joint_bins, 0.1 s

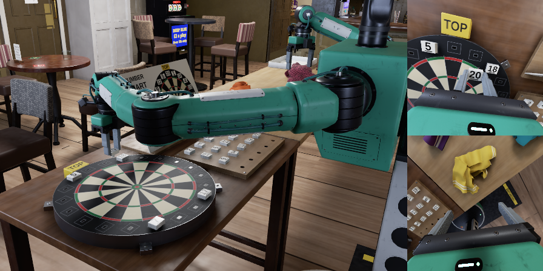R joints 104 91 -78 121 -76 112 -118, 394 -480 258, -1 0 -100, -48 -88 0, 110. L joints 85 41 -85 73 86 -90 33, 721 319 78, -1 0 -100, 2 -100 0, 33. Torso joints 576. Base. Camera -65 1085 545, 47 -80 -37, -86 -52 2

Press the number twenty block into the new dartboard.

128 128 128 128 128 128 128 255 128 126 129 114 127 128 116 53 128 128 128 128
